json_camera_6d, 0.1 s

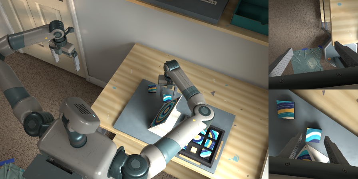R 203 30 1828, 1 58 82, 100 4 -4, 68. L -373 -142 1673, 1 58 81, 89 37 -28, 128. Base. Camera 1578, -1 -58 -82
{"right": {"position": [0.203, 0.030, 1.828], "rotation": [0.057, -0.815, 0.576, 0.998, 0.040, -0.042], "gripper": 0.068}, "left": {"position": [-0.373, -0.142, 1.673], "rotation": [0.459, -0.727, 0.511, 0.888, 0.367, -0.276], "gripper": 0.128}, "base": [0.000, 0.000, 0.000]}

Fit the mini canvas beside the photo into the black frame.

{"right": {"position": [0.204, 0.035, 1.833], "rotation": [0.057, -0.815, 0.576, 0.998, 0.041, -0.042], "gripper": 0.068}, "left": {"position": [-0.373, -0.142, 1.673], "rotation": [0.459, -0.728, 0.510, 0.889, 0.367, -0.275], "gripper": 0.128}, "base": [0.000, 0.000, 0.000]}
